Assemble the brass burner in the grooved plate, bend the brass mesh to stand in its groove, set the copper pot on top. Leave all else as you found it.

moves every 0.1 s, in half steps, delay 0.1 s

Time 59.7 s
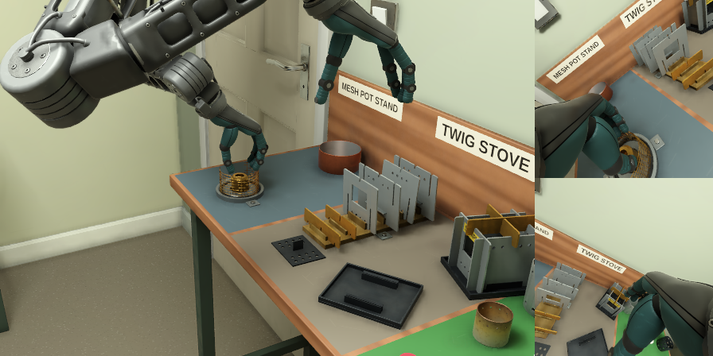C525 R536563459500600500597500524096t515488623i521606624m504606625r487607622e432554441 L490625537500600500409500459038t515480624i521427625m504427625r487426622e420581606

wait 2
L513482509t500499500i500501500m500501500r500504500
L529468521501500497500t501493499i500504499m500502499
L552472541504500494500t500496500i500504500m500504500
L569488557504500491500t501492499i500505500m500502500
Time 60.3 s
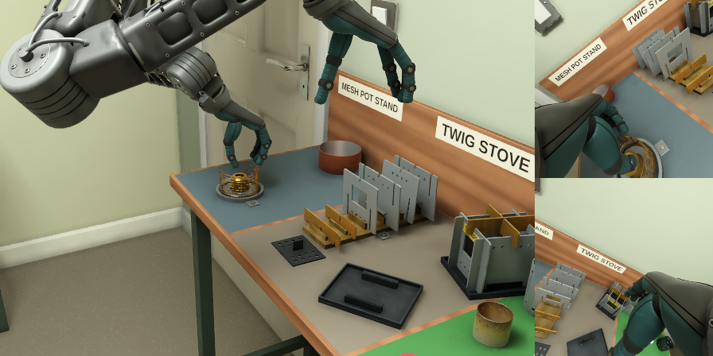C525 R536563459500600500597500524096t515488623i521606624m504606625r487607622e432554441 L493621539501600500409501459035t515478624i521428625m504428625r487429622e421581607

L583496566505500488500t500500501i500501501m500502501
L586500569505500488500t500492498i500504499m500502499e539504543
L586500569505500488500t499503501i500499500m500501500e541504542
L584502569505500488500e538502539
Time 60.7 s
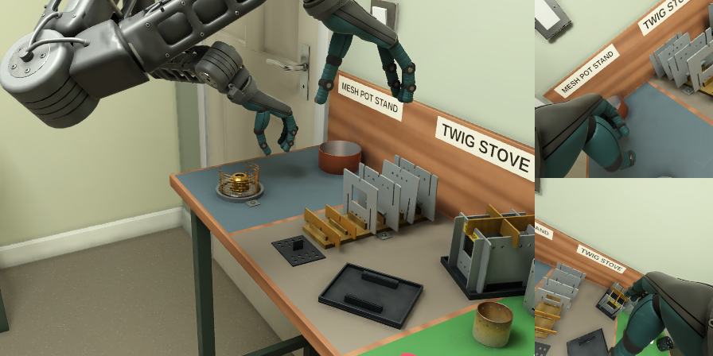C525 R536563459500600500597500524096t515488623i521606624m504606625r487607622e432554441 L509620553508600504409509459026t515473624i521432625m504431625r487430622e427582614

L583502566504500489500e536500536
L580504565504500489500e537496533
L568512555504500494500e531496527
L550520542503500496500e525496519
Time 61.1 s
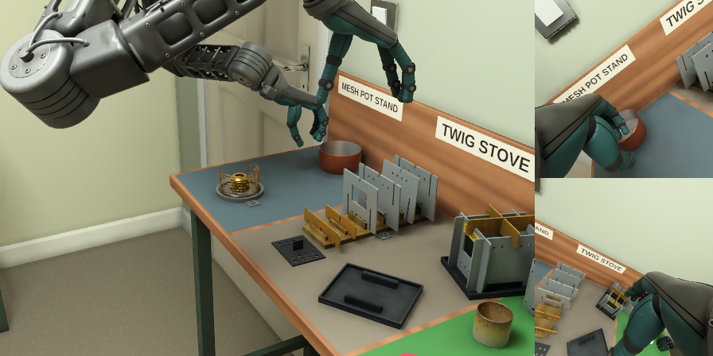C525 R536563459500600500597500524096t515488623i521606624m504606625r487607622e432554441 L527620567516598507410518460029t515475625i521431625m504431625r487430622e435582622

L527514522
L509504509
hold
hold
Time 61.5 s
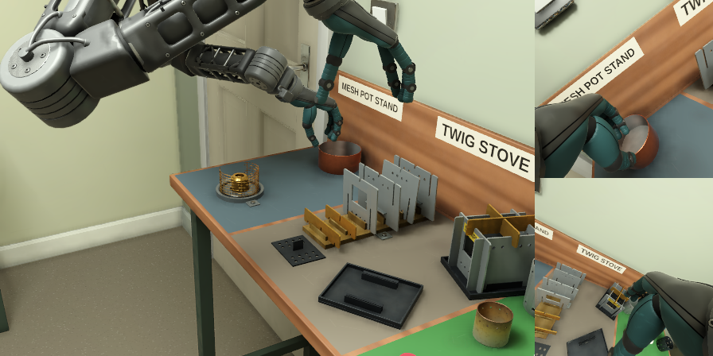C525 R536563459500600500597500524096t515488623i521606624m504606625r487607622e432554441 L534623573518598508410519460029t515475625i521431625m504431625r487430622e439581625

L497526499500498500500t500494500i500505500m500505500r500505500
L494550501
L494554501t500494500i500505500m500505500r500505500
L498544501t500495500i500505500m500505500r500505500
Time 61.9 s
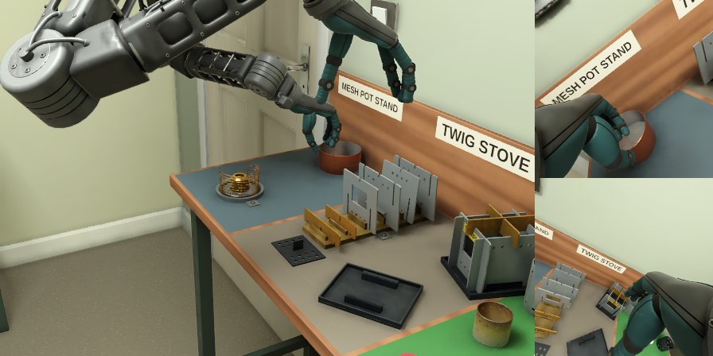C525 R536563459500600500597500524096t515488623i521606624m504606625r487607622e432554441 L534628573517598508411519459022t515471625i521435625m504435625r487434622e438582624

L500528500t500495500i500505500m500505500r500505500
Lt500495500i500505500m500505500r500505500
Lt500494500i500505500m500505500r500500499
Lt500494500i500505500m500505500r500498500
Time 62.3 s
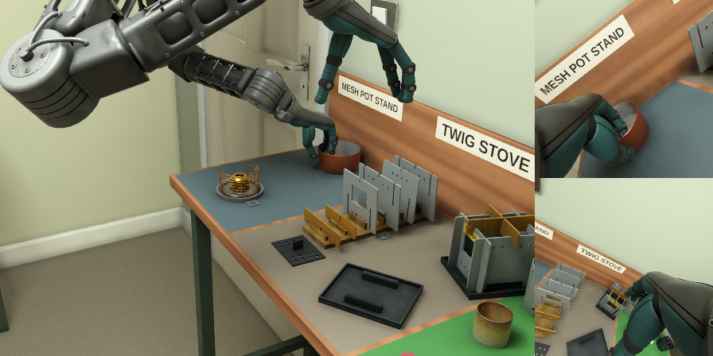C525 R536563459500600500597500524096t515488623i521606624m504606625r487607622e432554441 L534634573518598508411519459010t515466625i521440625m504440625r487439622e438582624

Lt500499500i500505500m500505500
Li500506500m500505500
Lt500497499i500502500m499500500r500501500
Lt501486496i500505498m500501499r500502499
